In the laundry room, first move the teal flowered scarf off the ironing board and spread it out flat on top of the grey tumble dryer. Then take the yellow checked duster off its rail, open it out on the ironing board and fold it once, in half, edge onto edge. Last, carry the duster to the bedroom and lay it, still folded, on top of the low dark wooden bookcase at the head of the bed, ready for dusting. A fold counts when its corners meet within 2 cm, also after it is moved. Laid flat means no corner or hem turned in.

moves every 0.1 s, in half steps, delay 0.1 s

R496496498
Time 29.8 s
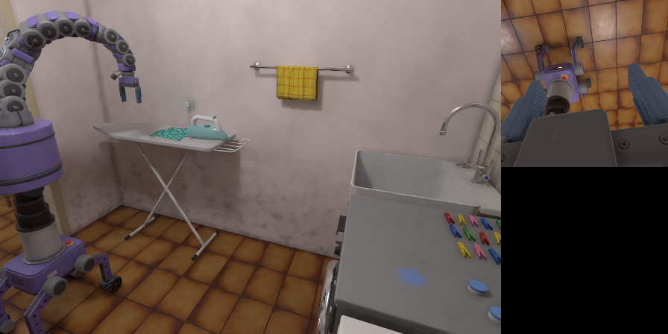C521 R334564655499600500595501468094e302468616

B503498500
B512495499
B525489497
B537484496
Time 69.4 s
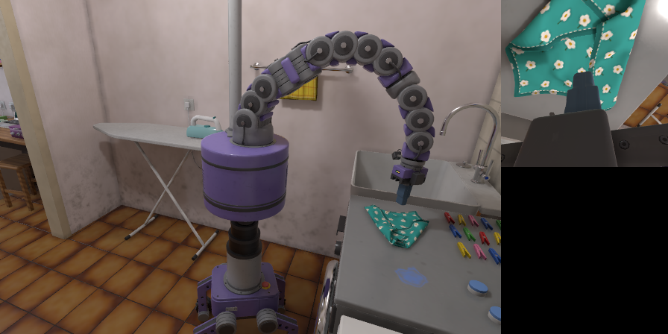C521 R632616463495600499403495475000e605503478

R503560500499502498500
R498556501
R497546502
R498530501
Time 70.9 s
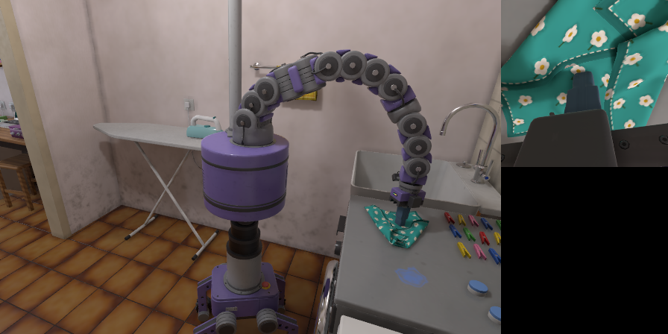C521 R634635462496600499402496479001e610519475

R483498497
R483498497500500500522
R482500499
R482500499500500500518
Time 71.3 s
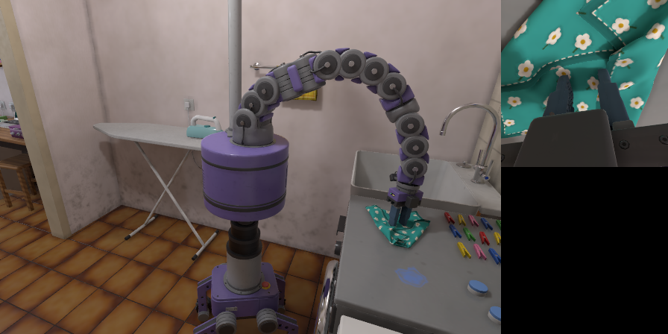C521 R631635462496600499402496479035e608518474

R482500499
R483498497500500500518
R483498497
R483498497498500501519
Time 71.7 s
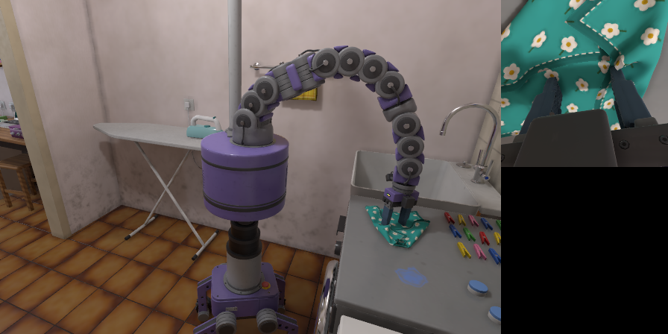C521 R628635461497600499402496478062e607517473

R483498497
R483500497500500503518
R482500499
R482500499500500500500
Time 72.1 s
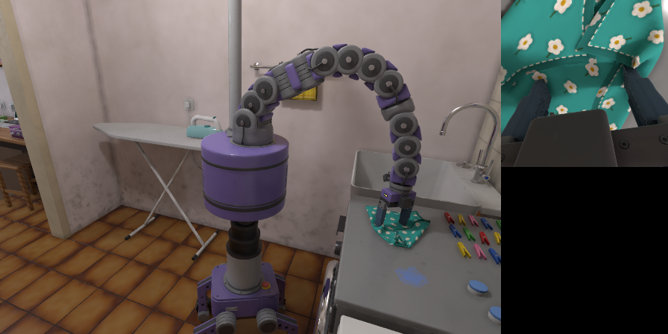C521 R625635460496600499402496478089e605516472

hold
R493500500
hold
hold
R487496499
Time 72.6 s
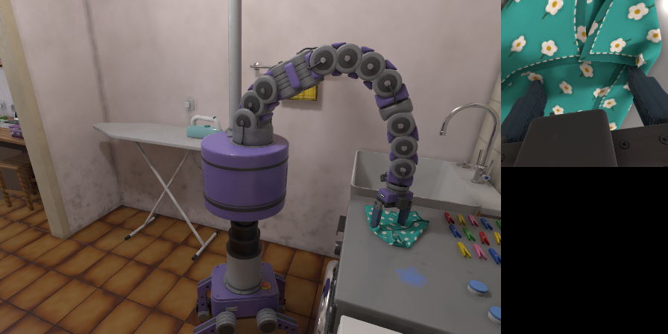C521 R623635460497600499402497478094e604515471

R473494497
R457494492
R445496489
R437498489
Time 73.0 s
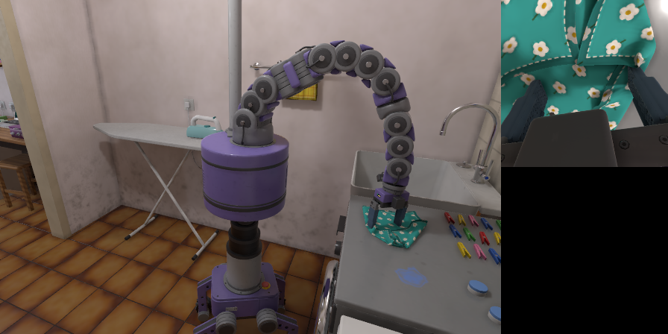C521 R618634459497600499402496478094e602514470

R442492488
R448480491
R455462493
R472436499500496503500
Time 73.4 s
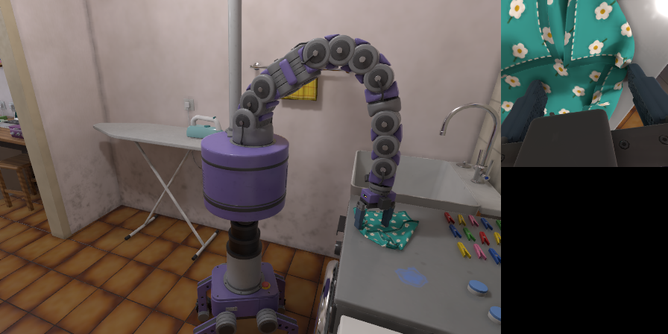C521 R605633456496600499402496478094e595511466

R485414506501490502500
R487412517501478502500
R488418521502470503500
R491420524502466503500
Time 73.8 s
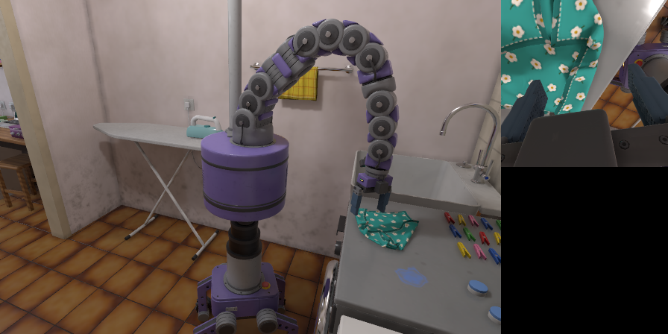C521 R601617457496600499405496470094e588496468

R493420525504464502500
R489420525504464502500
R491420524504464502500
R489422525504464502500
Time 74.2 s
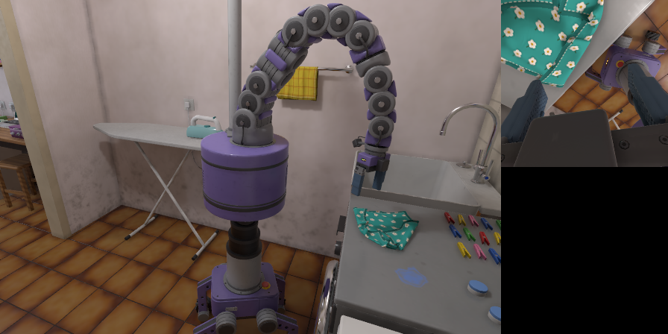C521 R599601462495600500415496447094e580482473

R489422525502464503500
R489420525502464503500
R489420525504464502500
R489422525505464504500
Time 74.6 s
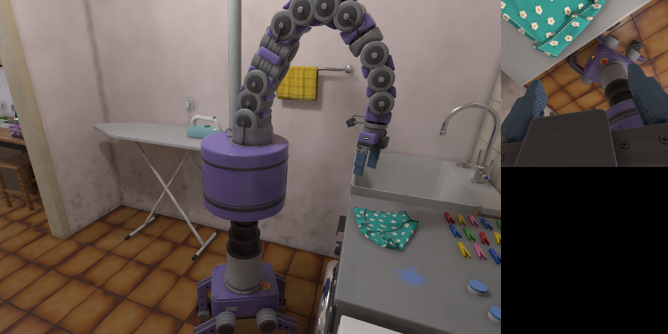C521 R598584467494600501433496426094e572470478

R489422525505464504500
R489420525502464503500
R491420524501464502500
R491428524504466502500
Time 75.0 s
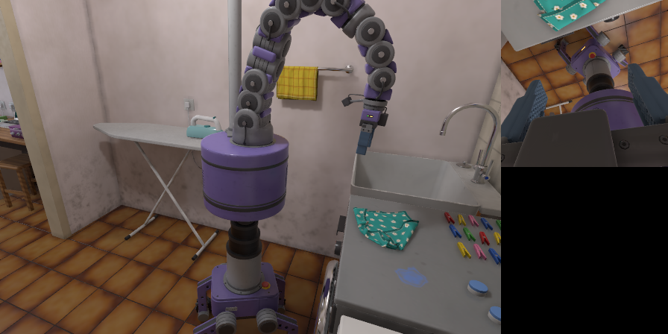C521 R595566473492600501458498409094e560457483

R493436520504470502500
R492452516502480503500
R493470510501488502500
R498486504501494502500
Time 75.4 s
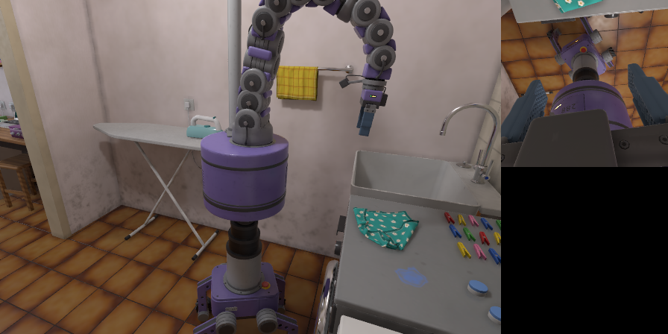C521 R594555476491600501475499403094e555452485

hold
hold
hold
R500508500499500498496
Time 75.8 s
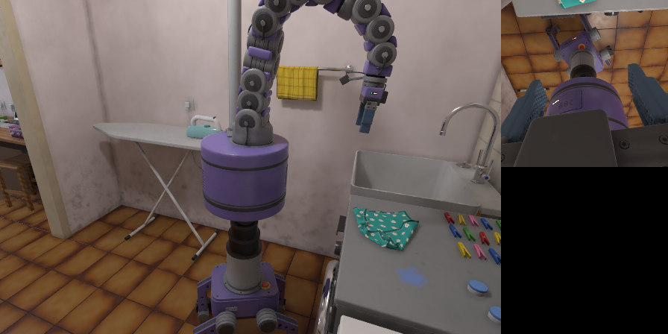C521 R594553476490600502477499403094e555452485

R506526495499500498484
R515552489500500497500
R521574485500500497482
R524592482499500496500
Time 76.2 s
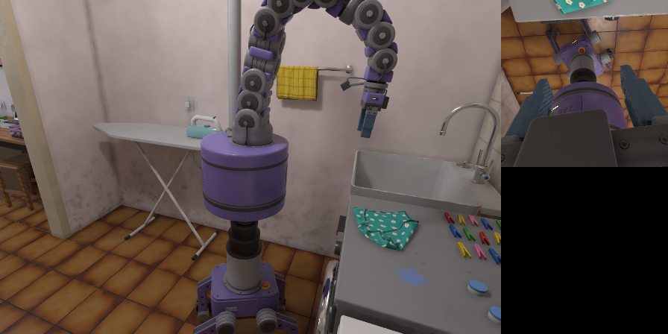C521 R596559475492600501477499403078e559455483

R527598483499500496479
R526602481499500496500
R527600480498500494479
R526600481498500494500
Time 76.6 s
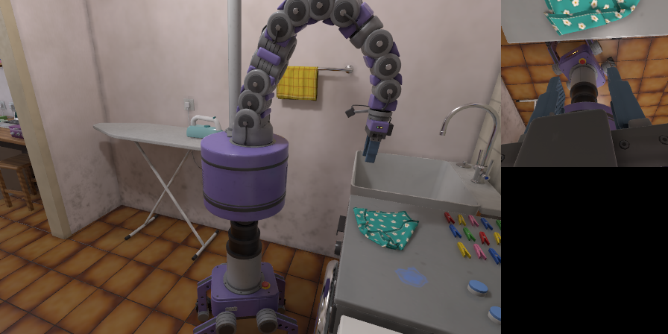C521 R602581471493600502477500403048e572469477

R527600480498500494480
R527602480498498494500
R529602481498498494483
R527600483498500494500
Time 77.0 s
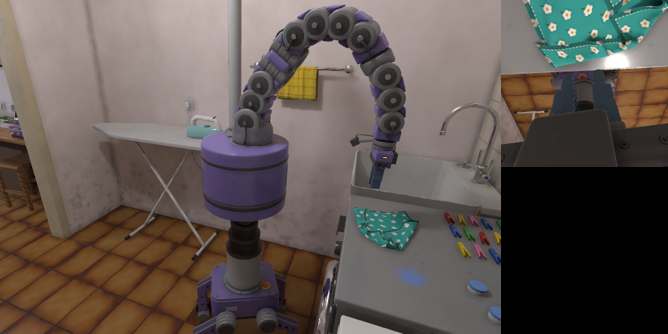C521 R608603466496600501477500403020e584486472

R525598484498500494489
R523584483
R518570484
R511558482
